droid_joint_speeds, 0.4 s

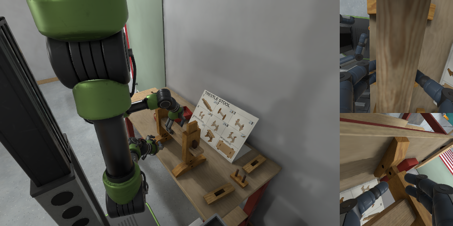R joints -68 -16 89 -56 -61 0, 345 111 104, 58 67 -46, -54 74 40, 27, tips 0 -22 145, 12 22 147, -12 22 147. L joints -29 -5 110 -19 -70 -150, 452 55 187, -2 -1 -100, 100 1 -2, 50, tips 0 33 145, 12 -34 147, -12 -34 147. Torso joints 797. Base. Camera 26 -574 833, 43 70 -57, 84 -54 -2

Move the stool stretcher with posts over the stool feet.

[0.00, 0.00, 0.00, 0.00, 0.00, 0.00, 0.79, 0.000, 0.000, 0.000, 0.000, 0.000, 0.000, 0.000, 0.000, 0.000, 0.00, 0.00, -0.02, 0.00, 0.02, 0.01, 0.73, 0.000, 0.000, 0.000, 0.000, 0.000, 0.000, 0.000, 0.000, 0.000, 0.000, 0.000, 0.000, 0.000]
